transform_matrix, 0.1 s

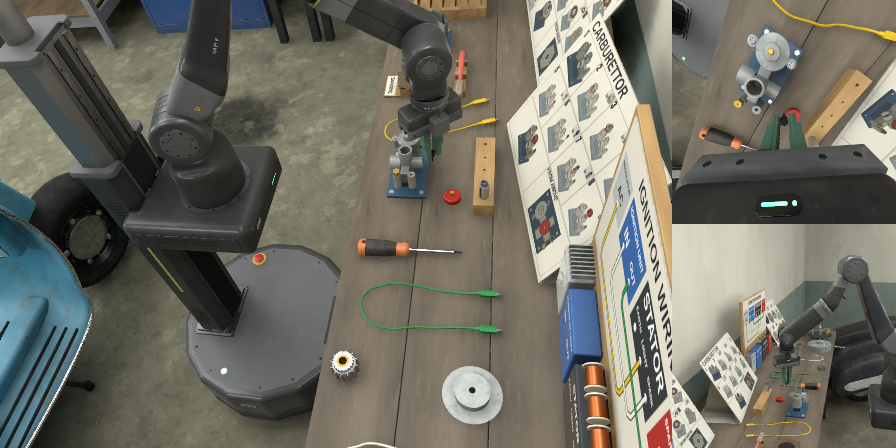R 539 53 938, 0 0 -100, 82 58 0, 11. Base. Camera 635 -717 1732, -25 57 -78, 97 18 -18
matrix: -0.577 0.817 -0.003 0.539 0.817 0.577 0.000 0.053 0.001 -0.002 -1.000 0.938; gripper: 0.011
base: 0.000 0.000 0.000

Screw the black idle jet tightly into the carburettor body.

matrix: -0.850 0.527 -0.003 0.515 0.527 0.850 -0.002 0.040 0.002 -0.003 -1.000 0.937; gripper: 0.000
